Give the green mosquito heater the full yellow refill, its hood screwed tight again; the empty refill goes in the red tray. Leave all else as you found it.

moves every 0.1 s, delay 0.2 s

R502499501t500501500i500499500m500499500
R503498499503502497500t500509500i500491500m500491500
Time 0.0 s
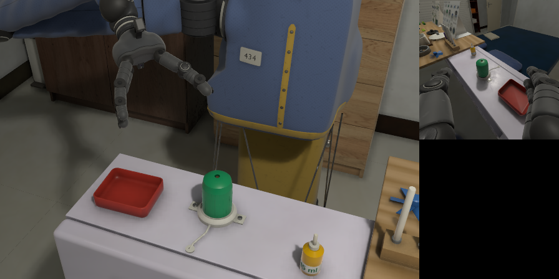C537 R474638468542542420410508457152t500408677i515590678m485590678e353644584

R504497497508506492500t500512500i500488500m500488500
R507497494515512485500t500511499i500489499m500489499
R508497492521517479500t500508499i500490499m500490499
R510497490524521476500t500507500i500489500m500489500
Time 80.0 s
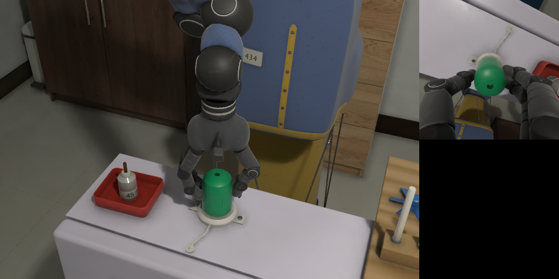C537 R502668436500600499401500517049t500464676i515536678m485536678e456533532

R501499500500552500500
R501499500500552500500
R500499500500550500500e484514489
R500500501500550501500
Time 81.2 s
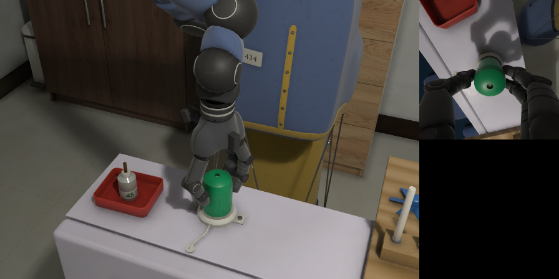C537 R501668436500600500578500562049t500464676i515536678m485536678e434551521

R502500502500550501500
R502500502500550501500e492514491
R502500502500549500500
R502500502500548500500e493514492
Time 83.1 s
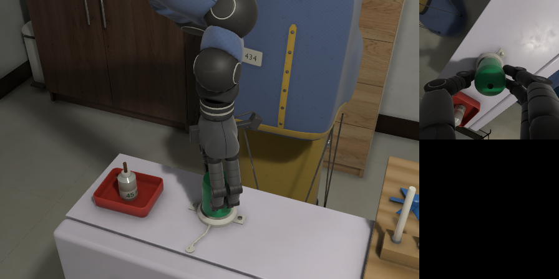C537 R501668437500600500528500404052t500462677i515537678m485537678e427561516

R501498501500464500500t500495500m500504500
R501498500500455500500t500497500e509489506
R501499500500452500500m500501500
R501499500500451500500e510488506
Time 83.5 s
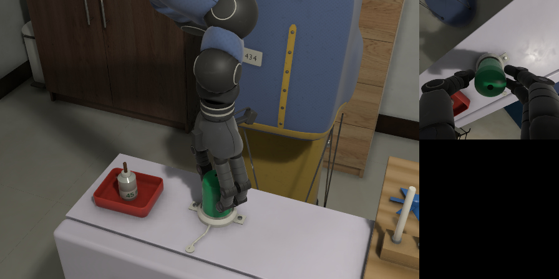C537 R502668437500600500558500419061t500458677i515541678m485541678e429558517

R501499500500451500500
R501498500500451500500e511487506
R501499500500451500500
R501499500500451500500e512488506
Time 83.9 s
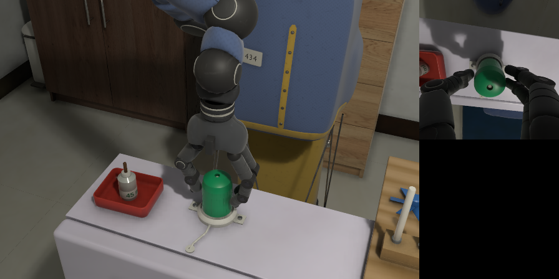C537 R502668437500600500598500478062t500457677i515542678m485542678e433552520

R502499500500450500500
R502498500500450500500e514487507
R501498500500449499500
R502499500500449499500e515487507
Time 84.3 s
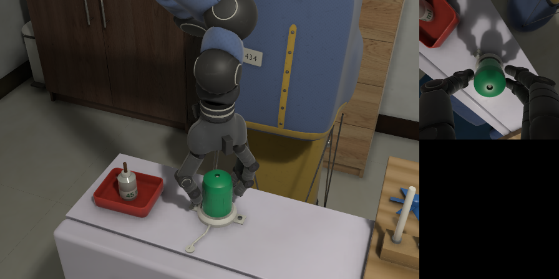C537 R501668436500600500586500551062t500457677i515542678m485542678e439546523

R502499500500449500500
R502498500499449500500
R502498501499449500500e517488508
R501499501500449500500
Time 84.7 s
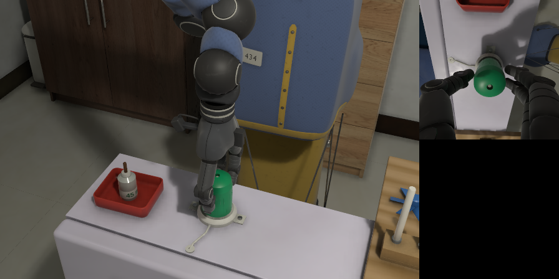C537 R502668436500600501527500596062t500457677i515542678m485542678e446540527

R502499501500449500500e520489506
R502499500500449499500
R502498501500449499500e520490507
R501498502500449500500
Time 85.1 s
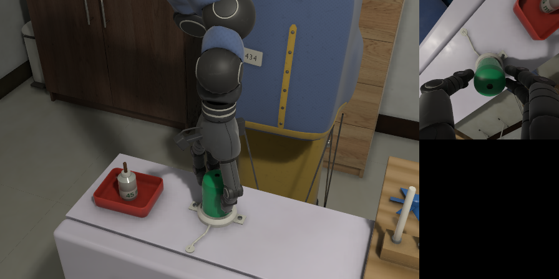C537 R502668436500600500452500588063t500457677i515542678m485542678e455534531

R501498502500449500500
R501499501500449500500
R501499501500456500500
R502499501500466500500e497502498
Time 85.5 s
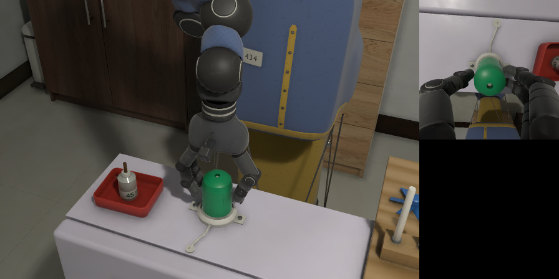C537 R502668437500600500404500529063t500457677i515542678m485542678e464529534

R501499501500479499500e485506494
hold
hold
hold
